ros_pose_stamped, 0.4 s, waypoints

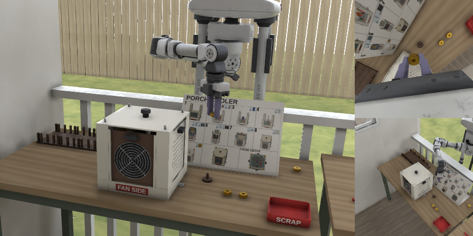R 722 36 252, 1 1 -100, 62 78 1, 27. Base. Camera 2144 283 658, -92 -25 -29, -27 96 3
pose: {position: {x: 0.7218, y: 0.0356, z: 0.2517}, orientation: {x: 0.330, y: 0.944, z: 0.007, w: 0.000}}
gripper: {position: 0.0273}
base: {forward: 0.0000, left: 0.0000, turn_left: 0.000}

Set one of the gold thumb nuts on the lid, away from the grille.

pose: {position: {x: 0.7381, y: -0.0802, z: 0.3134}, orientation: {x: 0.135, y: 0.991, z: 0.004, w: 0.004}}
gripper: {position: 0.0229}
base: {forward: 0.0001, left: -0.0002, turn_left: 0.000}
